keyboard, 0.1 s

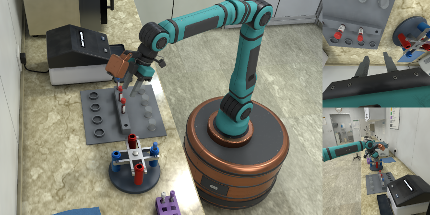R -40 1021 1117, -35 89 -28, 61 -1 -79, 41. Camera 1225, 5 70 71, 100 -8 0

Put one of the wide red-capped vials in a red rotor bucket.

> a4 f14 w8 e1
